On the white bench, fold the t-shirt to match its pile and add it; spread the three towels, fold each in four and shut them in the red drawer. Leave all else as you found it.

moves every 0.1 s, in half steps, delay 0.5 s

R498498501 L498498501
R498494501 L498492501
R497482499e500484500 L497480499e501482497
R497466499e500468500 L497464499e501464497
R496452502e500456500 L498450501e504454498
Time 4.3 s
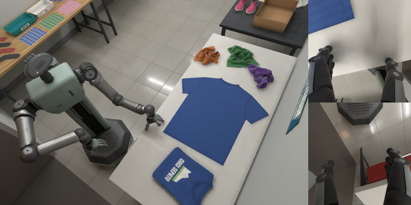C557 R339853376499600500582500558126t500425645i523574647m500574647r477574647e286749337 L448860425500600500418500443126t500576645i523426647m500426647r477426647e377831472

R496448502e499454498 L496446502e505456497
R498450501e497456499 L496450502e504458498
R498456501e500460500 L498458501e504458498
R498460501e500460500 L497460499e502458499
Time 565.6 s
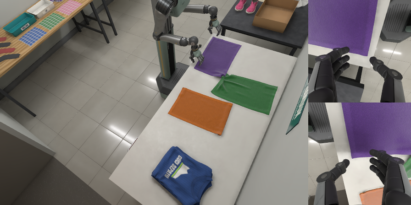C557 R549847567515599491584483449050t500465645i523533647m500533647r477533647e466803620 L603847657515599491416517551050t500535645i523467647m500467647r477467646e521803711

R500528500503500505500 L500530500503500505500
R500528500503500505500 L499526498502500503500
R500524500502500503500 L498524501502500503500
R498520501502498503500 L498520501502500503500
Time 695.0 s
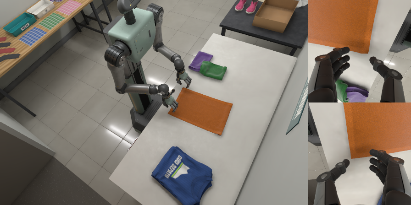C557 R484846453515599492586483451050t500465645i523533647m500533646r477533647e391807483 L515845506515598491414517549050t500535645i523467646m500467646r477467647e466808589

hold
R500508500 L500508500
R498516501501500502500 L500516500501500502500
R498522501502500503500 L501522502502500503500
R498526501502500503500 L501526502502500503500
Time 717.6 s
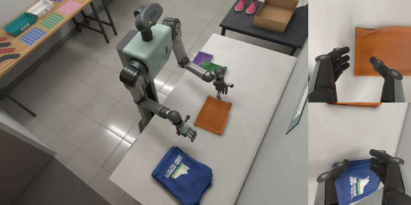C557 R512827380538590478578456455050t500465645i523533647m500533646r477533647e428807451 L585841470517597481448492415050t500535645i523467647m500467647r477467647e515806532

L518496522 B498484501
L518498522 B498485501
L515498521502500499500 B498486501
L515498521 B499487501
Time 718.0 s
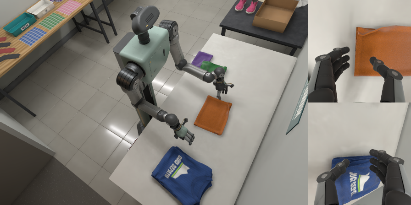C557 R507827375538590478578456455050t500465645i523533647m500533646r477533647e423807446 L585842471517597481448492415050t500535645i523467647m500467647r477467647e509806526

L515498521 B499488500
L513500518 B498489500
L512498516 B498490501
L510496515 B499491501
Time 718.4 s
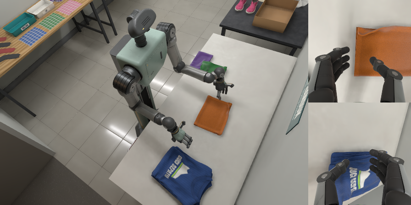C557 R503828370538590478578456456050t500465645i523533647m500533646r477533647e419807441 L585841471517597482448493415050t500535645i523467647m500467647r477467647e506806521

L509498515 B499492500
L509500511 B499492500
L508498509 B499493501
L505498508 B499495501
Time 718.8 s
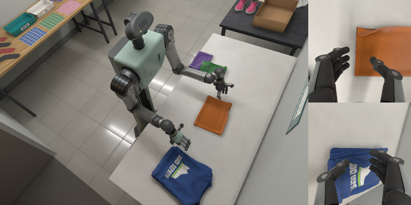C557 R500827366538590478578456456050t500465645i523533647m500533646r477533647e416807437 L585841471517597482448493415050t500535645i523467647m500467647r477467647e503805517

L503498508 B499497500
B500498500
hold
L501500502
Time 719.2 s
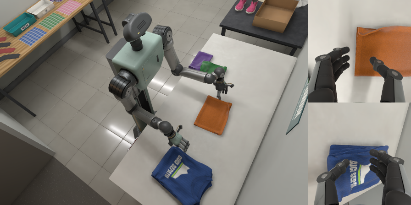C557 R499828364538590478578456456050t500465645i523533647m500533646r477533647e414807434 L585841471517597482448493415050t500535645i523467647m500467647r477467647e502805514

hold
hold
hold
L507506503506500499500
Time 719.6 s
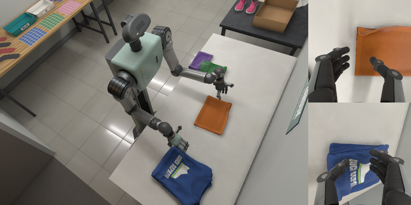C557 R498827363538590478578456456050t500465645i523533647m500533646r477533647e413807433 L585841471517597482448493415050t500535645i523467647m500467647r477467647e501805513

L517516504510500496500
L520518502512500497500
L519518500512500497500
L519518500512500497500
L518518498512502497500
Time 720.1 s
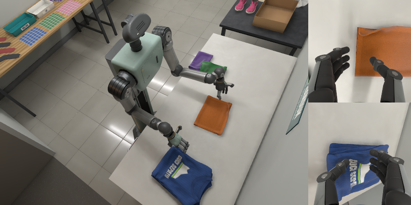C557 R498827363538590478578456456050t500465645i523533647m500533646r477533647e413807433 L586842471517597483448495414050t500535645i523467647m500467647r477467647e502805513

L517516497513502494500
L516516495511500495500
L515518493510500496500
L515516491508500498500
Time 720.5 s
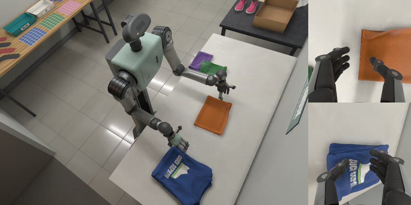C557 R498827363538590478578456456050t500465645i523533647m500533647r477533647e413807433 L591847472519598492448503414050t500535645i523467647m500467647r477467647e506804512

L513516490
L514514489
L514510489
L514502489
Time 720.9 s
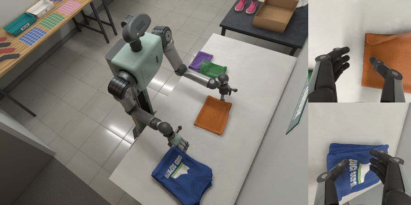C557 R498827363538590478578456456050t500465645i523533647m500533647r477533647e413807434 L595850471521598500448511415050t500535645i523467647m500467647r477467647e510802510

L517496489
L519496488
L520494487
L523490488
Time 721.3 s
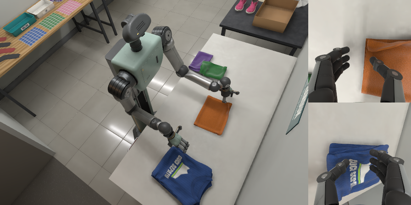C557 R498827363538590478578456456050t500465645i523533647m500533646r477533647e413807434 L598854469522598503448514416050t500535645i523467647m500467647r477467647e511801505

L523488488
L523486488
L524490485
L526494484
